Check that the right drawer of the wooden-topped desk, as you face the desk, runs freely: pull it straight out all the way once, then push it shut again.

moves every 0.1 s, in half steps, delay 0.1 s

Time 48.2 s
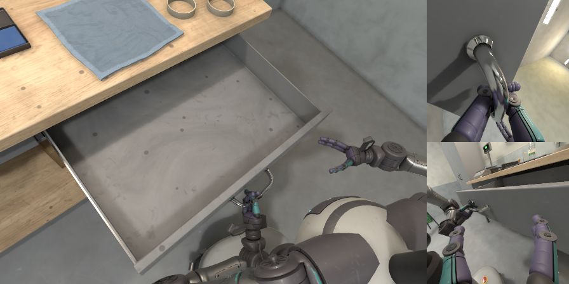C560 R604652329401511499501518598083t500450596i508549597m492549597e694631303 L551657303485454587534415461000t500482584i508519585m492518586e508664244

L520510475502500504500
L502498497500500500500t500488486m500510490
hold
Lt500490488
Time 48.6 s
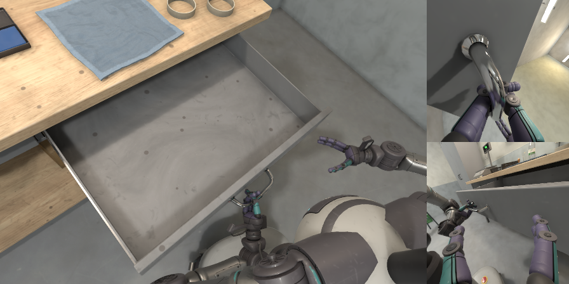C560 R604652329401511499501518598083t500450596i508549597m492549597e694631303 L552656303486453587535416460000t500481584i508519585m492517587e508664244

Lt500491490
L506502494
Lm500510491
L503502495t500491488
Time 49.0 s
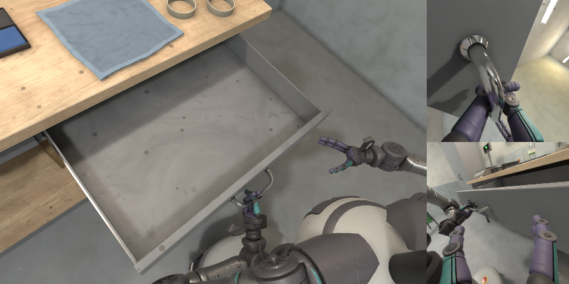C560 R604652329401511499501518598083t500450596i508549597m492549597e694631303 L552656303486453587535415460000t500481584i508519586m492517587e508664244

L502500497m500509491
L501500498t500492489
L497500501t500501502i500498502m500500501
L491502506498498496500t500509508i500489508m500490508
L485502517494498494500t500516511i500484509m500484509
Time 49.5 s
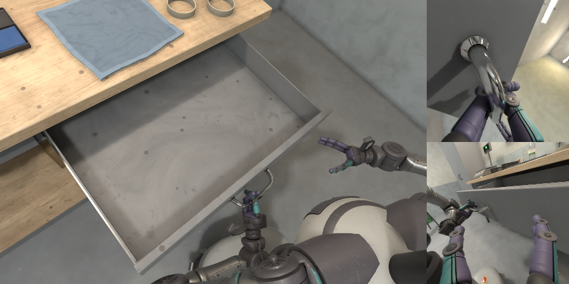C560 R605652329401511499501518598083t500450596i508549597m492549597e694631303 L551656303486453587535415460000t500481583i508518586m492517586e508663244

L478502524493500493500t500517509i500484508m500483508
L466502536493500493500t500517509i500484507
L454502549492498490500t500521510i500483507m500483507
L444504562490496489500t500529511i500478508m500478508
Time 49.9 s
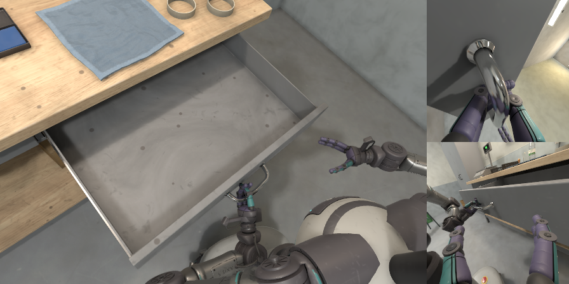C560 R605652329401511499501518598083t500450596i508549597m492549597e694631303 L547657308483458589531412464000t500484585i508514589m492514589e506661246

L436506571487496487500t500536510i500476507m500476507
L430506577485498486500t500528507i500478504m500478504
L429506578485498486500t500519504i500478505m500481503
L426504579485496486500t500506501i500478505m500489501e489480522
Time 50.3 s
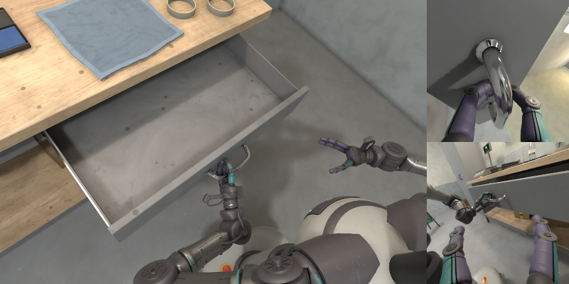C560 R605652329401511499501518598083t500450596i508549597m492549597e694631303 L534658323478468592524407473005t500513595i508501592m492493596e501656250

L429504578486498484500i500481503e493484524
L430504577484498483500i500484502e494486529
L429502578483496485500t500499500i500488502m500499500
L429502578485496486500m500501500
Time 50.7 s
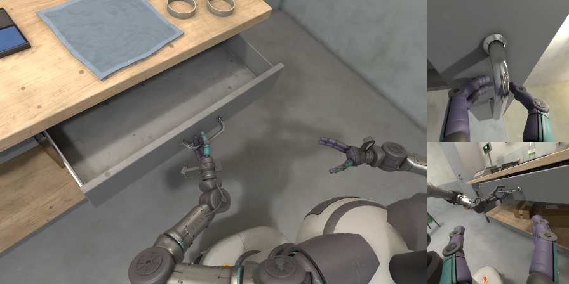C560 R605652329401511499501518598083t500450596i508549597m492549597e694631303 L518659340473481594513402484025t500519596i508483596m492482597e499652256

L429504578485498486500i500492502
L433504576483498485500
L435502573485496486500i500496501
L438502567486496489500i500500501
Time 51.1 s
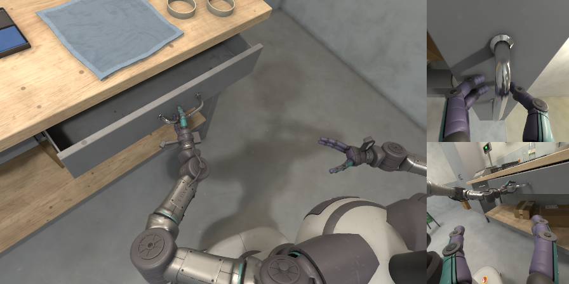C560 R605652329401511499501518598083t500450596i508549597m492549597e694631303 L503660358470496595503400496027t500518596i508477597m492483597e500648265

L444504562487498490500i500502501m500499500e518490551
L451502554489498491500i500503500e521492550
L455502547489498491500i500504499
L461502542491498492500i500504499
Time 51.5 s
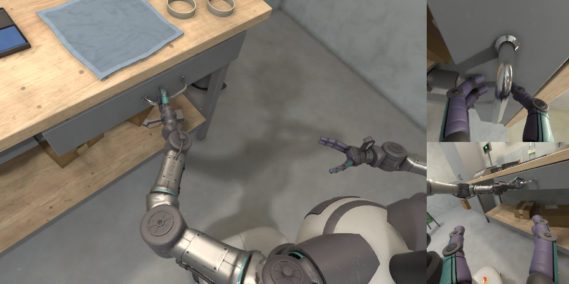C560 R605652329401511499501518598083t500450596i508549597m492549597e694631303 L491660371468507595495400506026t500518596i508478598m492483597e503646277

L467502534493498493500i500504499
L475502525493498496500i500502500
L481500519495498497500
L486500515
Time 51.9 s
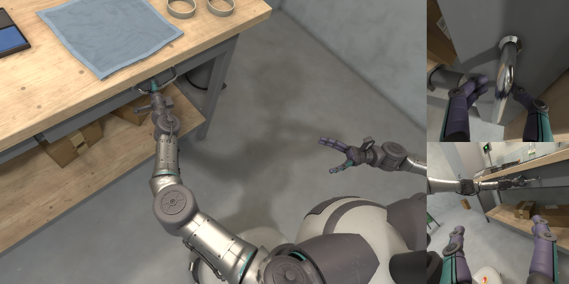C560 R605652329401511499501518598083t500450596i508549597m492549597e694631303 L484661379468515594490401512024t500518596i508482597m492482597e508642286

L489500510
L493500507
hold
hold
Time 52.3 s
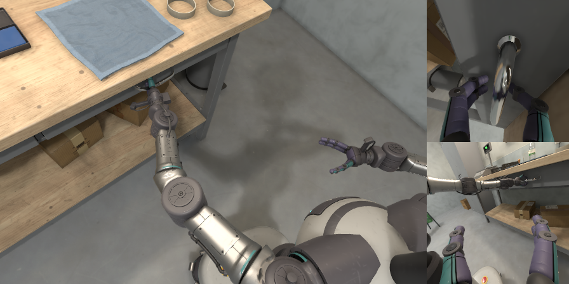C560 R605652328401511499501518598083t500450596i508549597m492549597e694631303 L482660381468515593489401512022t500516594i508482597m492482597e511642289

L498500492t500505502i500498500m500498500
L504498479t500510503i500495500m500495500
L513494456t500513501i500491500m500492500
L521490438t500511500i500489500m500489500
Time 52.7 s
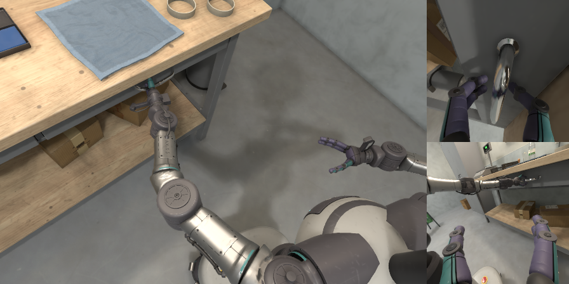C560 R604652329401511499501518598083t500450596i508549597m492549597e694631303 L482660380467516593489401513029t500521596i508481597m492481597e508641287

L524490430t500510499i500488500m500488500
L525490433t500509500i500488500m500488500
L521492447t500510500i500488500m500488500
L514494466t500511500i500489500m500488500
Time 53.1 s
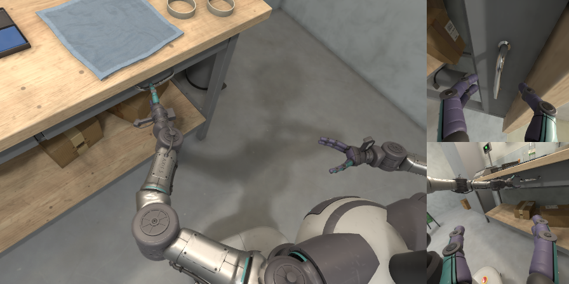C560 R605652329401511499501518598083t500450596i508549597m492549597e694631303 L487658365467516593489401513055t500534596i508467597m492468597e498637272

L507496485t500511499i500489499m500489499
Lt500510499i500491499m500491499
Lm500494500
Lt500503500i500497500
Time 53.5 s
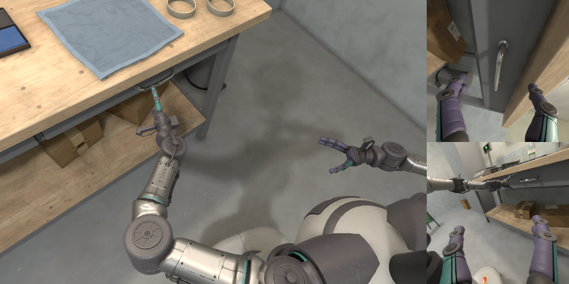C560 R605652329401511499501518598083t500450596i508549597m492549597e694631303 L489657361467516593489401513082t500547596i508454597m492454597e496636268

hold
hold
L501500498
hold
hold
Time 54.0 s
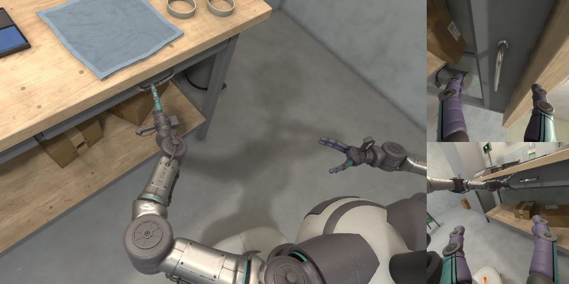C560 R605652329401511499501518598083t500450596i508549597m492549597e694631303 L489657361467516593489401513083t500550596i508451597m492451597e496636268

hold
hold
hold
hold
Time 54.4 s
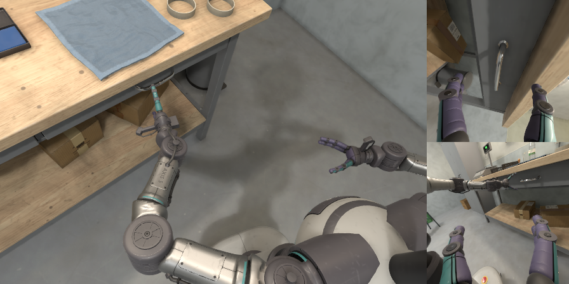C560 R605652329401511499501518598083t500450596i508549597m492549597e694631303 L489657361467516593489401513083t500550596i508451597m492451597e496636268

hold
hold
hold
hold
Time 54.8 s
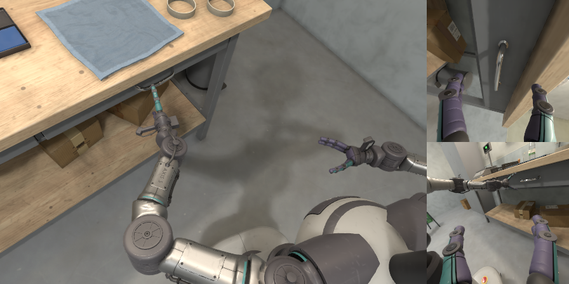C560 R605652329401511499501518598083t500450596i508549597m492549597e694631303 L489657361467516593489401513083t500550596i508451597m492451597e496636268

done
